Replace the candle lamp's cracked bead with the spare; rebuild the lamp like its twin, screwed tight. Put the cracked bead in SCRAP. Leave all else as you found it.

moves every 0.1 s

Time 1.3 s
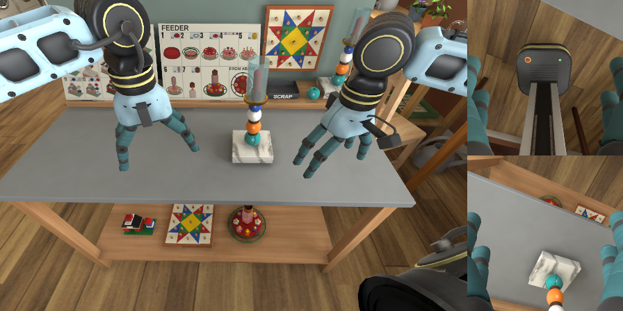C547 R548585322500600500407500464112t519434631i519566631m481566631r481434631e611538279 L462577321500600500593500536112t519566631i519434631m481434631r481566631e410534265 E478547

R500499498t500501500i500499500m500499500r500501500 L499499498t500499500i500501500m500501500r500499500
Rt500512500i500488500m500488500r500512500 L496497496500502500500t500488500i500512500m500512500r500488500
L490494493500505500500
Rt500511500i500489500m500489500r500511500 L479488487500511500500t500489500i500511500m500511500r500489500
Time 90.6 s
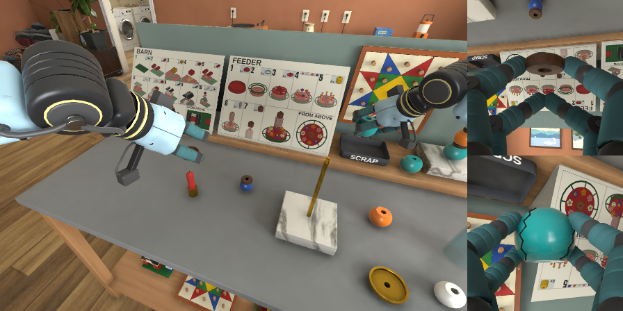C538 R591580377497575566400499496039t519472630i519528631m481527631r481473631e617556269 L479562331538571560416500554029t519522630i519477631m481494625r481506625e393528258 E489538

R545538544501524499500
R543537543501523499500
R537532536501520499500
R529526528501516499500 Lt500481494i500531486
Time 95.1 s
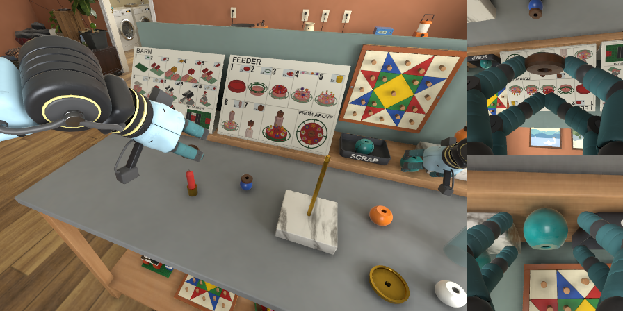C538 R638609370520575564405500530057t519464631i519537631m481537631r481464631e621559257 L479561331538571560416500554029t519522630i519477631m481494625r481506625e393528258 E489538

R509518532
R507513524e489502530
R504508515t500506500i500494500m500494500r500506500e492500521
R502502507500499500500t500502500i500496500m500496500r500504500
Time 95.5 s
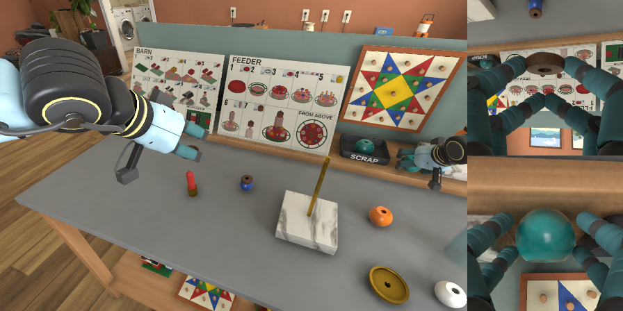C538 R640615377520575564405500530052t519466631i519535631m481535631r481466631e618561266 L479562331538571560416500554029t519522630i519477631m481494625r481506625e393528257 E489538

R500500502500498500500t500510499i500485498m500484498r500516498
Rt500505500i500495500m500495500r500505500
Rt500505500i500496500m500501500r500500501
Rt500505500i500491499m500491499r500510499
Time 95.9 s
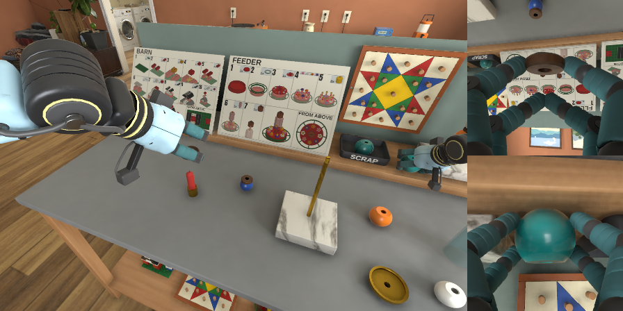C538 R640615378519575564404500529044t519470631i519530631m481531631r481470631e617561268 L479562331538571560416500554029t519522630i519477631m481494625r481506625e393528258 E489538

R500498499t500514496i500476493m500475493r500524493
R500495499t500522493i500465486m500463486r500536486
R499489498500499500500t500523492i500465485m500464485r500536485
R494475496500498500500
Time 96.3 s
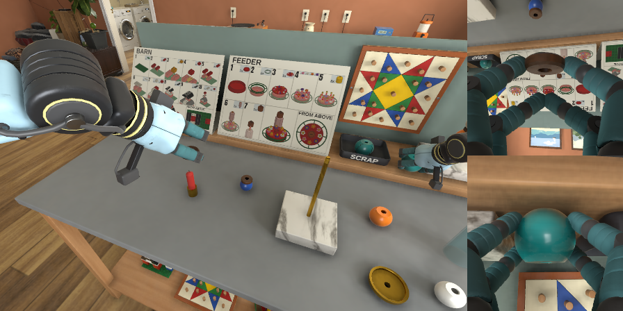C538 R640613378519575564404500528038t519473630i519528631m481528631r481472631e617561267 L479562331538571559416500554029t519522630i519477631m481494625r481506625e393528257 E489538

R487461493500496500500t499521493
R475453487501492500500
R463451480501487500500
R453454475500484500500
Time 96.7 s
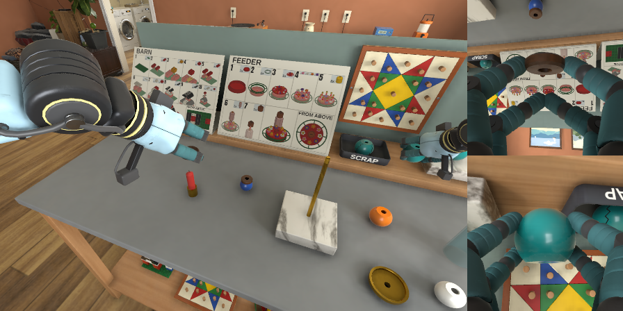C538 R632600374513574566402500519039t519473630i519528631m481528631r481472631e619559262 L479562331538571559416500554029t519522630i519477631m481494625r481506625e393528257 E489538

R446456471500481500500
R443458470500480500500 Li501532486
R441460469500479500500
R440460469500479500500e504502484
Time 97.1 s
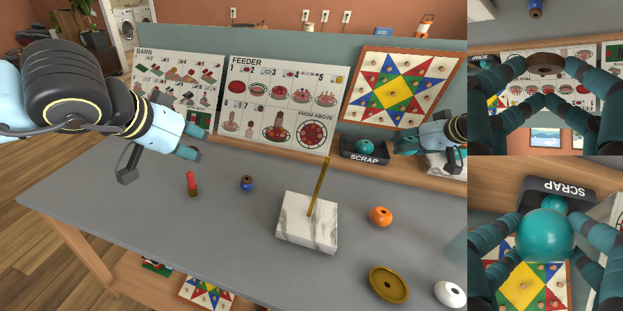C538 R614587365499574567400500499039t519473630i519528631m481528631r481472631e622558253 L479562331538571559416500554029t519523631i519477631m481494625r481506625e393528258 E489538

R440461469500479500500e503502488
R440461469500479500500e502502493
R440460469500479500500e501500497
R440461468499479500500e501499501
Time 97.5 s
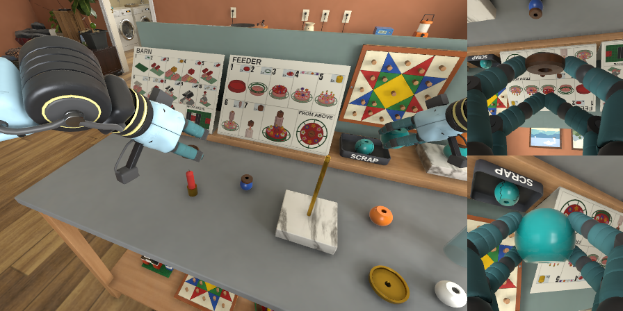C538 R596574356485574565403501477038t519473630i519528631m481528631r481472631e622558250 L479561331538571559416500554029t519523631i519477631m481494625r481506625e393528258 E489538

R439462468499479500500e499498505 Li501531486
R438464468499478500500
R437468468500478501500
R435474467500477501500
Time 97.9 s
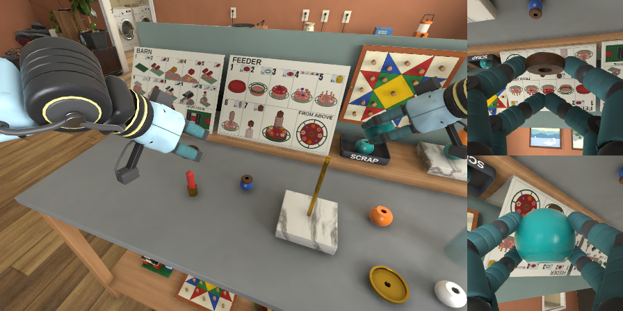C538 R576564347471574560410501456038t519473630i519528631m481528631r481472631e622558252 L479562331538571560416500554029t519523631i519477631m481494625r481506625e393528258 E489538

R433482466500476501500
R433491465500476500500
R436498467500477500500
R447502472499481500500
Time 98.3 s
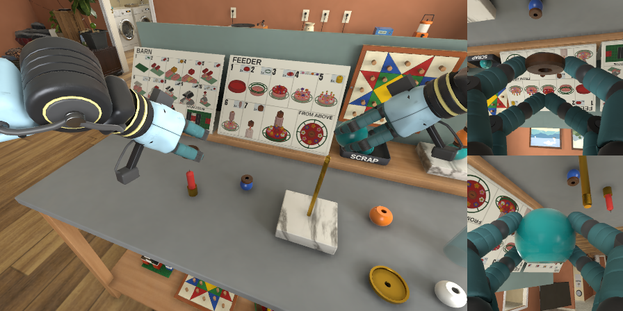C538 R556561337457574551424501435038t519473630i519528631m481528631r481472631e622556255 L479562331538571560416500554029t519523631i519477631m481494625r481506625e393528258 E489538

R459503479499486501500
R475502486499491501500
hold
Li501531486
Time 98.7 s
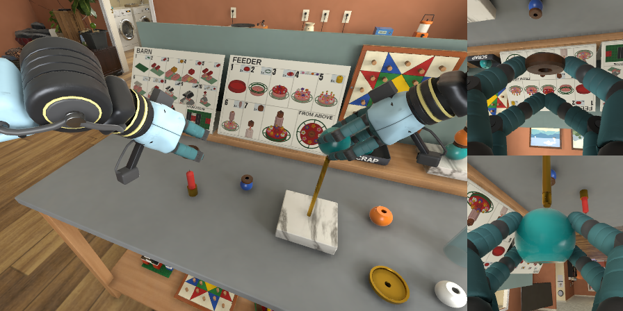C538 R548562332452575546431500428038t519473630i519528631m481528631r481472631e621556257 L479562331538571560416500554029t519523631i519477631m481494625r481506625e393528258 E489538

Li501531486
Li501531486
Li501531486
Li501531486
R499504498 Li501531486
R499509498 Li501531486
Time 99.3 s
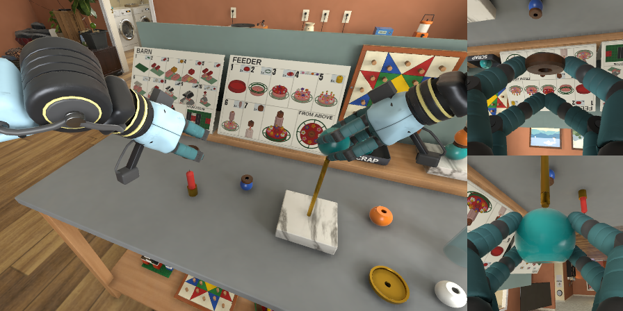C538 R548562332452575546431500428038t519473630i519528631m481528631r481472631e621556257 L479562331538571560416500554029t519523631i519477631m481494625r481506625e393528258 E489538

R499512498 Li501531486
R499511498 Li501531486
R499508498 Li501531486
Li501531486
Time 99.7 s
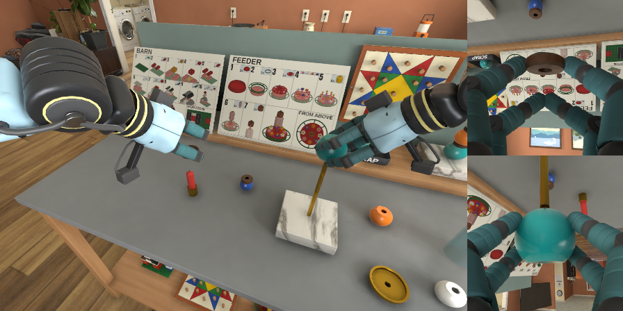C538 R547566332452574546431500428038t519473630i519528631m481528631r481472631e621556255 L479562331538571560416500554029t519523631i519477631m481494625r481506625e393528258 E489538

Li501531486
Li501531486
Li501531486
Li501531486
R499500499 Li501531486
R499506499501500500500 Li501531486
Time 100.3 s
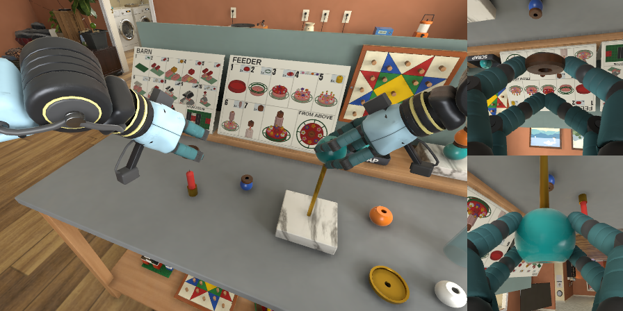C538 R547567332452575546431500428038t519473630i519528631m481528631r481472631e621556255 L479562331538571560416500554029t519523631i519477631m481494625r481506625e393528258 E489538

R499515499 Li501531486
R499527498 Li501531486
R499537498 Li501531486
R500543498 Li501531486
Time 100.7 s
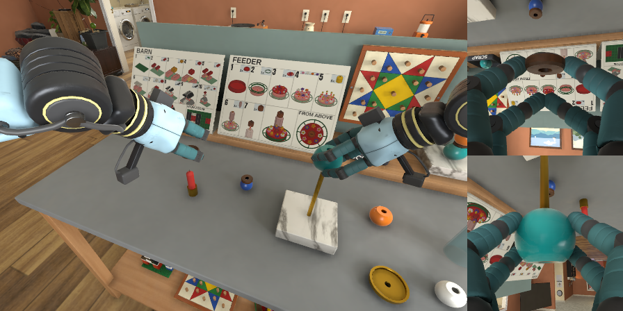C538 R547574332452574547431500428038t519473630i519528630m481528631r481472631e622557252 L479562331538571560416500554029t519523631i519477631m481494625r481506625e393528258 E489538

R500545498e502507489 Li501531486e500499500
R499546498t499520494i501466486m501465485r501535485 Li501531486
R499545498 Li501531486
R499546498 Li501531486
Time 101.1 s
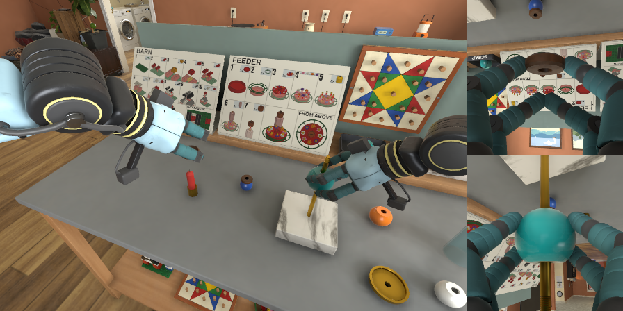C538 R547589332451574547431500428039t519473630i519528631m481528631r481472631e623559249 L479562331538571560416500554029t519523631i519477631m481494625r481506625e393528258 E489538

R499546498 Li501531486
R499546498i501466486m501465485r501535485 Li501531486
R499545498i501466486m501465485r501535485 Li501531486
R499540498i501466486m501465485r501535485 Li501531486
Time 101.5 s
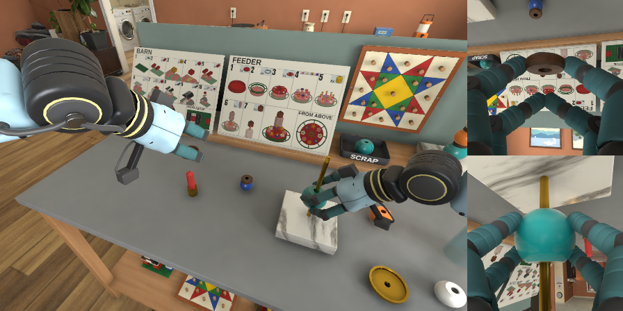C538 R547604332451574547431500428039t519473630i519527631m481528631r481472631e623560248 L479562331538571560416500554029t519523631i519477631m481494625r481506625e393528258 E489538

R500533498i501466486m501465485r501535484 Li501531486
R500522499 Li501531486
R499512499t500516496i501473491m501473490r501528490 Li501531486
R499505499500498499500t500505499i500491498m500490498r500510498 Li502531486
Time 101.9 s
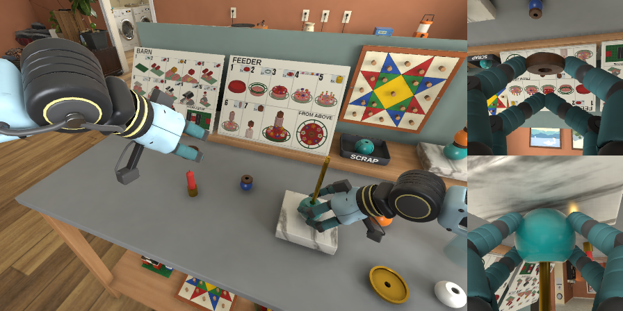C538 R547612332451574546431500428039t519473630i519528631m481528631r481472631e623560248 L479562331538571560416500554029t519523631i519477631m481494625r481506625e393528258 E489538

R500500498500497500500t500499500i500501500m500501500r500499500 Li502531486
R502498496t500497500i500503500m500503500r500497500 Li502531486
R506495493t500495500i500505500m500505500r500496500 Li502531486
R515489484500500500500t499493500i500508500m500508500r500493500 Li502531486
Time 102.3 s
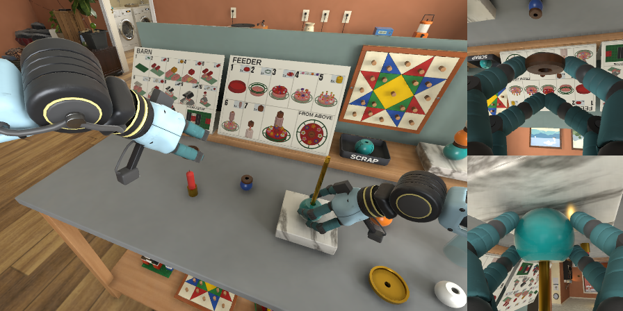C538 R548613331450574545433500426046t519469631i519531631m481531631r481468631e623560247 L479562331538571560416500554029t519523631i519477631m481494625r481506625e393528258 E489538

R525483475500502500500t499493500i500506500r500493500e501502457 Li502531486
R529480470t499496500m500504500r500496500e500503449 Li502531486
R528482471500502500500t500499500m500501500e497505451 Li502531486
R519487479 Li502531486
